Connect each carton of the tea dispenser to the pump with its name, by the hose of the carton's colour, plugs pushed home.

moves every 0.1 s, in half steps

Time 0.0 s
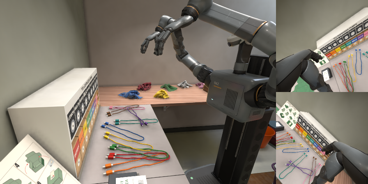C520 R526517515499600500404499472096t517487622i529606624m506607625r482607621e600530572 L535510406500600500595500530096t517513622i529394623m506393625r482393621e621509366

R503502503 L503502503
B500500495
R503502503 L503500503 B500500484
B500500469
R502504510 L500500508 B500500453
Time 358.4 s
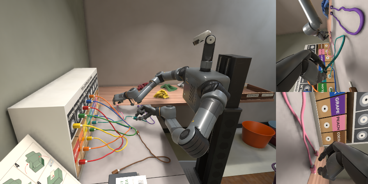C520 R455632553468571563405480475008t512528622i525562626m506544574r487540566e558584593 L501620465414543471544532416001t516466623i525440624m506455564r486457556e557592375

R499494472t502498501i500504500
R499498486
R500502494t501501500
Rt501501500
R500504503t501501500i500499499
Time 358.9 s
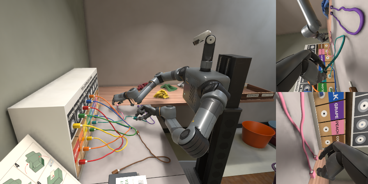C520 R455630547468571563405480475014t515525623i525568626m506544575r487540567e556585591 L501620465414543471544532416001t516466623i525440624m506455564r486457556e557592375

R500504506 L499502504
Rt501500501
Rt501500501
R499502501 L500502503
R500504506500506500500e478502482
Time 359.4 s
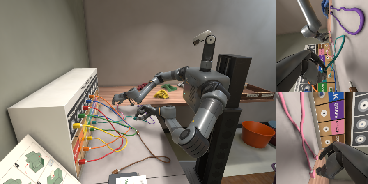C520 R455630548469571564405480475013t516526624i525567625m506544575r487540567e556585591 L501620465414543471544532416001t516466623i525440624m506455564r486457556e557592375

R502506518499518501500e474508475
R504510528499528501500e471514470
R503512532500532500500
R501518528500526500500
R498526526500514500500
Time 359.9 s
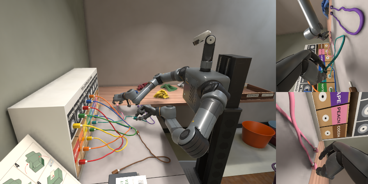C520 R456633554483571568402480497013t516526624i525567625m506544575r487540567e553587588 L501620465414543471544532416001t516466623i525440624m506455564r486457556e557593375

R499534521
R499532516
R497524509
R499514504
hold
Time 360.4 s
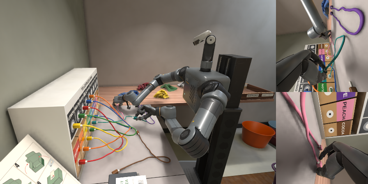C520 R456637557484571569402480498013t515526624i525567625m506544575r487540567e554589588 L501620465414543471544532416001t516466623i525440624m506455564r486457556e557592375

Rt502500499
hold
Rt503500500
hold
Rt504500501
hold
Rt502504500i499497500
Rt502505500i500496500
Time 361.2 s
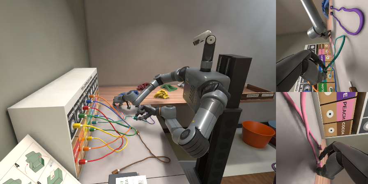C520 R456637557484571569402480498011t516527624i525565625m506544575r487540567e554589588 L501620465414543471544532416001t516466623i525440624m506455564r486457556e557593375

R499506501t501505500
Rt501504500i499496500
Rt501504500i499496500
Rt501505500i499496500
Ri500495500
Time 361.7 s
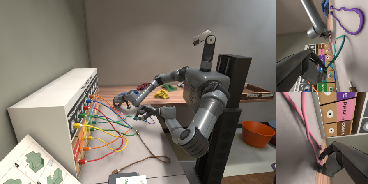C520 R456637557484571569402480498004t516533624i525561625m506544575r487540567e554589588 L501620465414543471544532416001t516466623i525440624m506455564r486457556e557593375

Rt501504499i500495498
Rt502510496i499488495m500500497r500500497
Rt502517493i498482492
Rt502517494m500500497r500500497
R500496503m500500497r500500497
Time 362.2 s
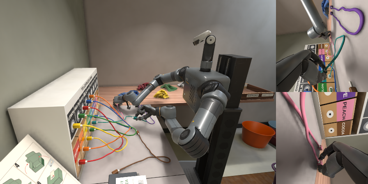C520 R456638557484571569402480498000t514535622i525559624m506544572r487541564e554589588 L501620465414543471544532416001t516466623i525440624m506455564r486457556e557593375

R500476500t505515495m500500497r500500497 L499502504
R498454490500496497500t505511497i499487495m500500497r500500497
R495436470500484492500t504506499i499493498m500500497r500500497e477468495
R494428451501472487500t504506499m500500497
R493430428501464484500m500500497r500501497
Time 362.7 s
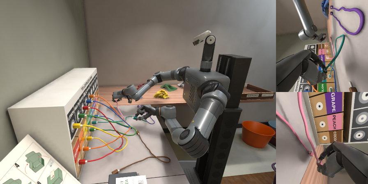C520 R455622549479571567402486483002t516533623i525560625m506544566r487541559e553583590 L501620465414543471544532416001t516466623i525440624m506455564r486457556e557593375

R491438415499460486500m500500497
R490440408500456489500t502507498
R491442410500456489500m500501498r500501499e458470469
R490442411498454490500t501508498i499491497
R488440413497450494500t501510497i499490496r500501499
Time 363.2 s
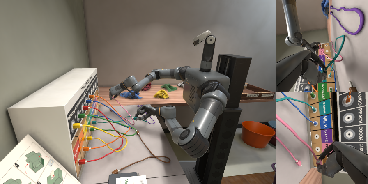C520 R452606523461574555416496445003t516533623i525560625m506545563r486542557e547575587 L501620465414543471544532416001t516466623i525440624m506455564r486457556e557593375

R490440414494446497500t502512496i499488495
R490438417493446499500t503514496i499486495
R491440415492450503500t504515495i499485494
R493440414490452505500t504517494i499483493e463476460
R494440415489454506500e462470459
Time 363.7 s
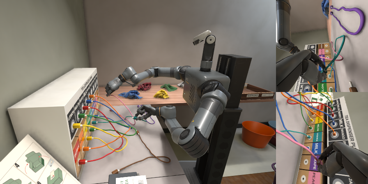C520 R449591501442576530447492416001t515534623i525559625m506545563r486543556e543569584 L501620465414543471544532416001t516466623i525440624m506455564r486457556e557592375

R487440420489454509500e462474456
R473450429488454510500t504516495 Le519478471
R458458442486460512500
R452478464492478506500
R457496482
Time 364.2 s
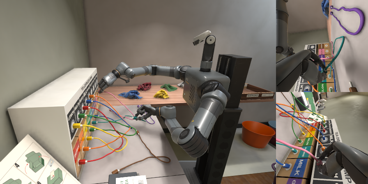C520 R440578481430572500480481404001t515534623i525559625m506545563r486543556e537563576 L501620465414543471544532416001t516466623i525440624m506455564r486457556e556592375

R473500494
R490502502499500501500t505514496i499484494
R497502506t505509497i499490496
Rt504506499i499493498
hold
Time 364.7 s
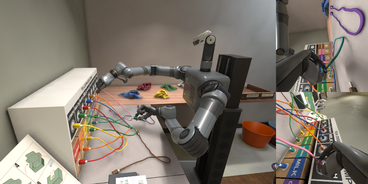C520 R438578481430571500481481404003t516533623i525560625m506545563r486543556e535563574 L501620466414543471544532416001t516466623i525440624m506455564r486457556e556592375

Rt503507498
hold
hold
hold
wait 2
R500502506
